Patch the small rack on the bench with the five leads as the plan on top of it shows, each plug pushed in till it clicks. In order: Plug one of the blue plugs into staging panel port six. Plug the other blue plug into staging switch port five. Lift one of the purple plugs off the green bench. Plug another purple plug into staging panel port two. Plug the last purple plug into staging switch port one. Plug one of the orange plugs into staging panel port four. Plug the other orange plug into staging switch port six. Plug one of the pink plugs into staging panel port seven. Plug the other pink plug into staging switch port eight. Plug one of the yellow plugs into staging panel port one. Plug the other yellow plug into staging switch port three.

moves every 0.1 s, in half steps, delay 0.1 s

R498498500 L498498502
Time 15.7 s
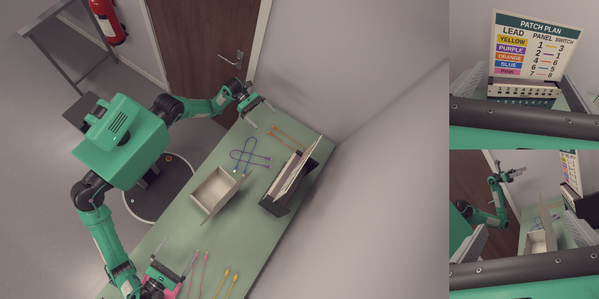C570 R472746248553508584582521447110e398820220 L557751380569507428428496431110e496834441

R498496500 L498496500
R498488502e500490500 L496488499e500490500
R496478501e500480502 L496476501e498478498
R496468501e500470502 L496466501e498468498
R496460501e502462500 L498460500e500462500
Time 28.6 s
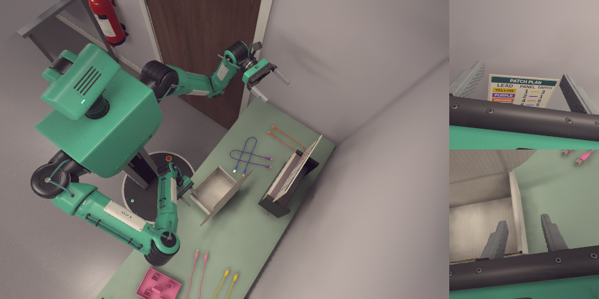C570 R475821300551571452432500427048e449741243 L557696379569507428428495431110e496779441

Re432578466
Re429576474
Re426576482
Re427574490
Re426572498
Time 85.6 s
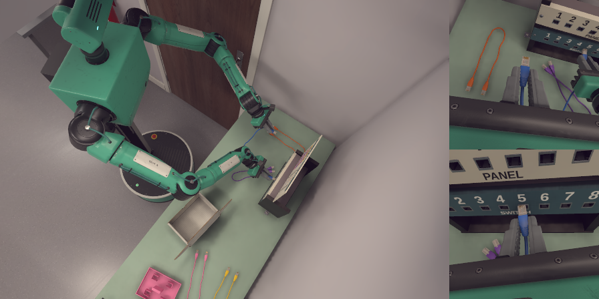C570 R574827333575554461456496411012e470751304 L573792386561571465450500413012e496756488

R497502492502502502500
R499500492503504505500
R501498494509510511500
R505496497514516518500
R506492497515518522500
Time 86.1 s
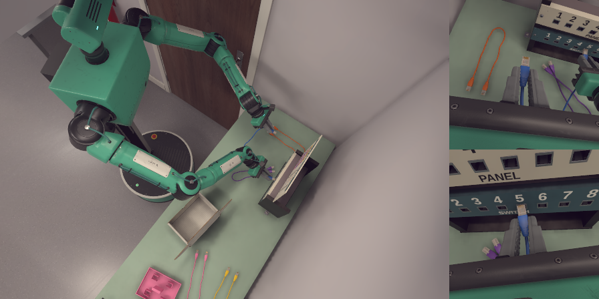C570 R574827333567562460450498414012e471749305 L573792386561571465450500413012e496756488

R510490497516516518500
R508492497509508509500
R509494495502502500500
hold
hold
R498496500
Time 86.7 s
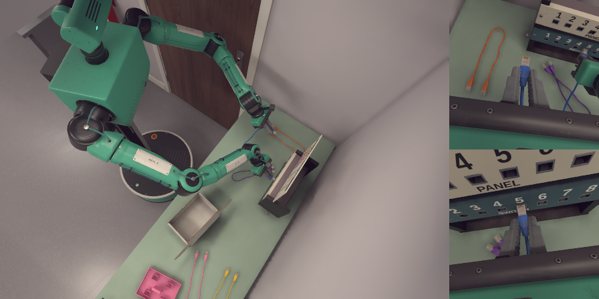C570 R574826333557572460443499418012e472748307 L573792386561571465450500413012e496756488

R489496505
R483500510495500493500
R480498511491500489500
R480498511490500486500
R483500510490500486500e501506510
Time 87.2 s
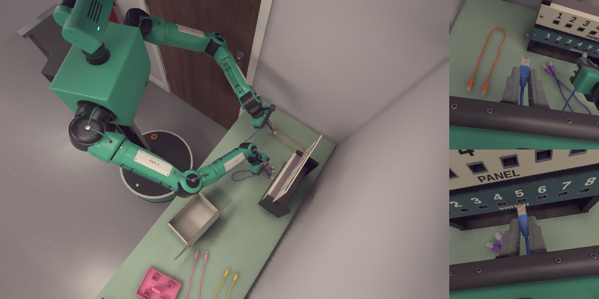C570 R572826335562566457444499417012e471750306 L573792386561571465450500413012e496756488

R483502510492500487500
R484500510492500487500
hold
R494498501
hold
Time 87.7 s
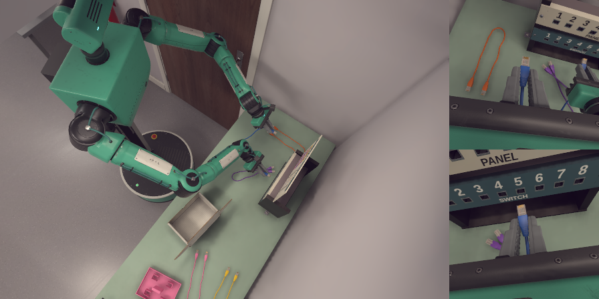C570 R569827338568557453444499417012e471751307 L573792386561571465450500413012e496756488

hold
hold
R514498490503488508500
R525498479506480517500
R525496477504486513500
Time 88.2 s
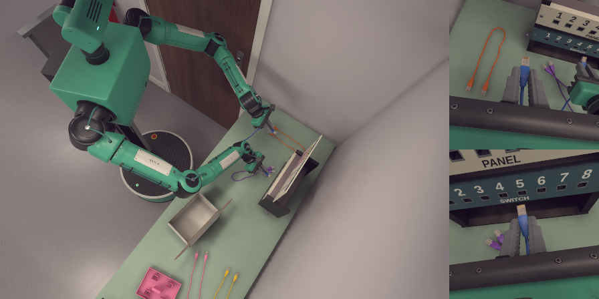C570 R571827336567562459450497413012e471749304 L573792386561571465450500413012e496756488

R518496484501494504500
R509496495
R503498496
R500502498
R499504496
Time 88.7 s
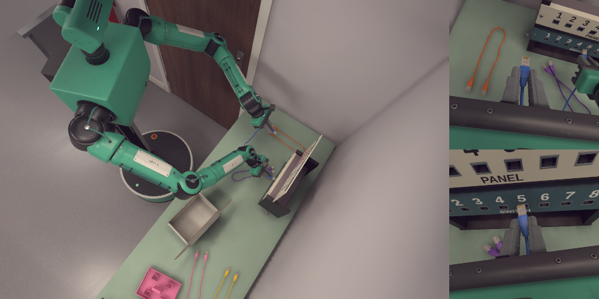C570 R575827333567563461452497412012e471748304 L573792386561571465450500413012e496756488

R497506494
R495506491
R495506489502502502500
R497504490505506507500
R499500492510512514500
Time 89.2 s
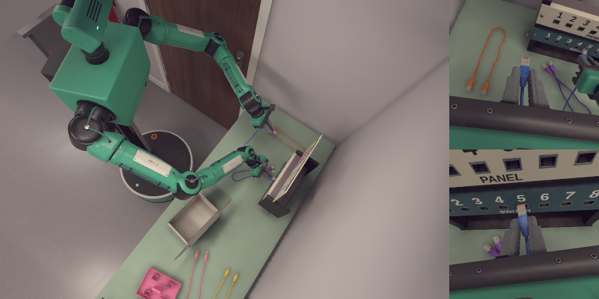C570 R574827333566564462452498412012e471748304 L573792386561571465450500413012e496756488

R503496494514516518500
R506494497515518520500
R508492497514516518500
R509494495509510509500
hold
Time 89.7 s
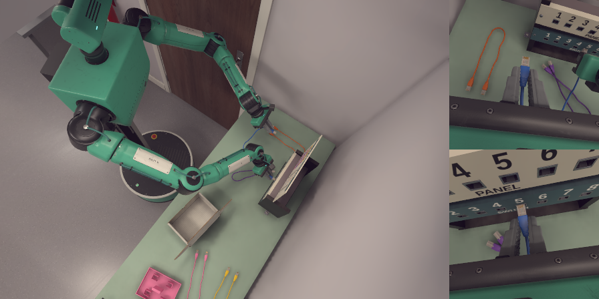C570 R574826334549579463441499420012e474746309 L573792386561571465450500413012e496756488

hold
R498496498
R489496505
R483500508495500493500
R481500509491500489500
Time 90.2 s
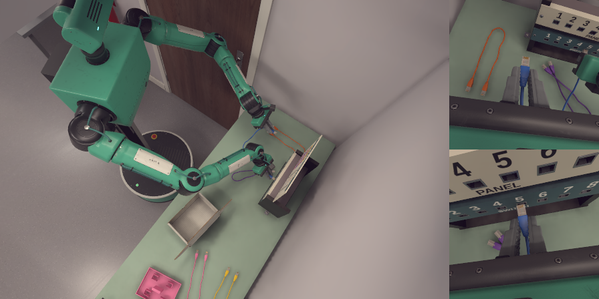C570 R573826335552576461441500419012e473747307 L573793385561571465450500413012e496756488

R480500511490500486500
R480500511490500484500
R483502510490500484500
R485500506492500487500
R489500505495500493500
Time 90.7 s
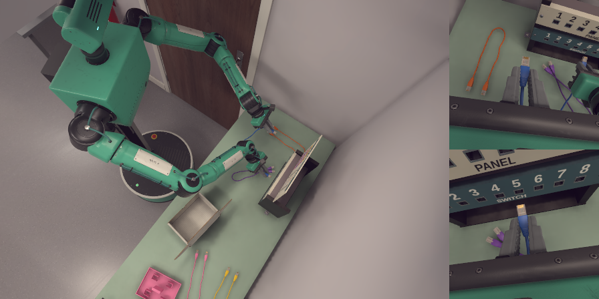C570 R569827337561566456441500419012e472750306 L573792386561571465450500413012e496756488

R494498501
hold
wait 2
R498498500
R503498496500496502500e505492505
R507498493501490508500
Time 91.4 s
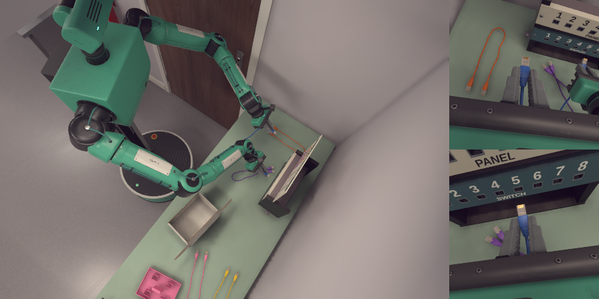C570 R569827338561565455441500419012e472749307 L573792386561571465450500413012e496756488

R512496488504484515500
R514498488503482519500
R514498486502488514500
R514498488501494506500
R511498491
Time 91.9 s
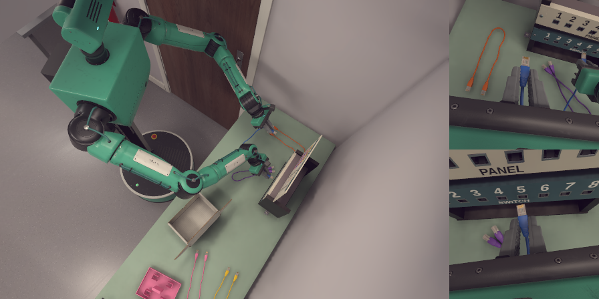C570 R573827334557574464452495413012e473746305 L573792385561571465450500413012e496756488

R507498493
R503498496
R499502496
R499504494
R497504492
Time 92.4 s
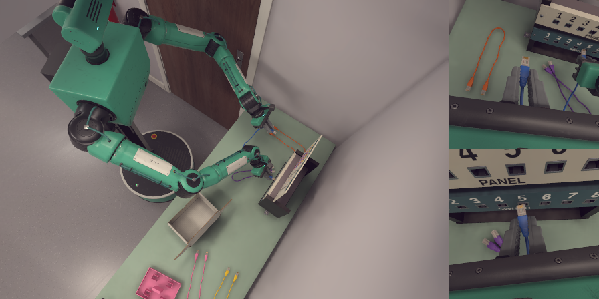C570 R574828333558574464452495412012e473746305 L573792386561571465450500413012e496756488

R497502490500502500500
R498500488502504502500
R499498490507508509500
R501496490512514516500
R505494493514518518500
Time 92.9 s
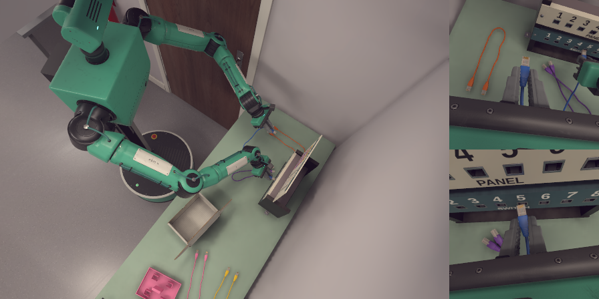C570 R574827333553578466450496414012e474745306 L573792386561571465450500413012e496756488

R507494493514518518500
R509494493510514514500
R507496493503506505500
hold
R505496491498500498500
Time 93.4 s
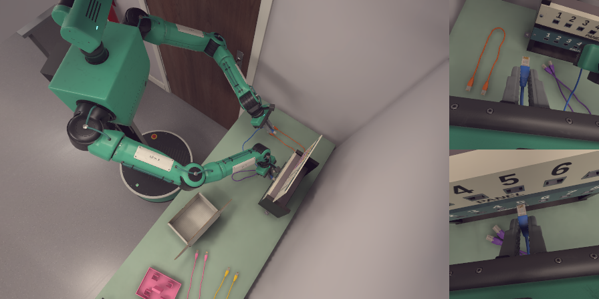C570 R575826334538587469441497419012e476744311 L573792386561571465450500413012e496756488

hold
hold
R496496497
R488496502497500495500
R481500507491500489500
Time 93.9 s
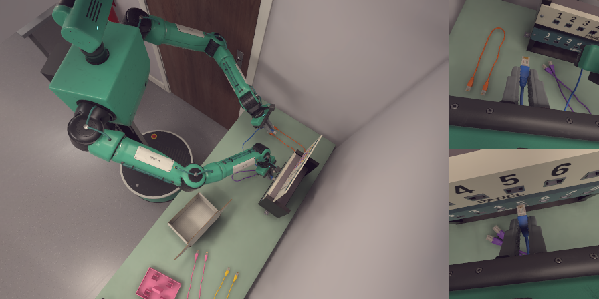C570 R574826334540585467441497420012e475744310 L573793385561571465450500413012e496756488

R481502509486500482500
R480500511485500478500
R483500510485500476500
R485502508485500476500
R485504506485500480500
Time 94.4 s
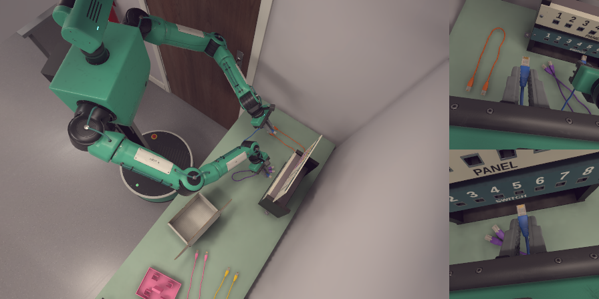C570 R570827337557570456440498420012e473747307 L573792386561571465450500413012e496756488

R489502505491500489500
R494498503497500495500
hold
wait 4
R498496500
hold
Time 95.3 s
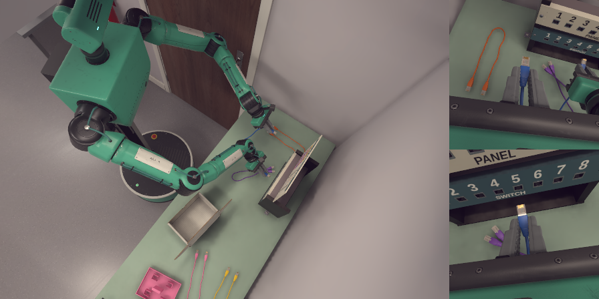C570 R569827338559566454440498420012e473748308 L573792386561571465450500413012e496756488

hold
hold
R505496495503492506500e505488497
R512496489506484513500
R516494486506482515500
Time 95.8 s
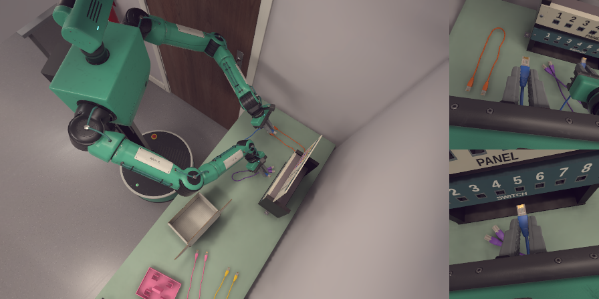C570 R570827337558570459445496416012e473746306 L573792386561571465450500413012e496756488

R516494488506484515500
R514494488503490508500
R512498489
R509500493
R505498497
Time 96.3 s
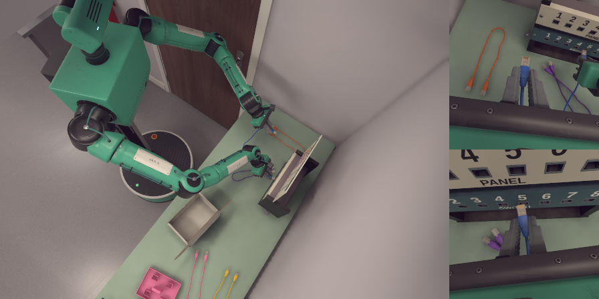C570 R575827334556575465452495412012e474744305 L573792386561571465450500413012e496756488

R499500496500500500500
R499504494
R497506490
R497504490
R498502488502502502500
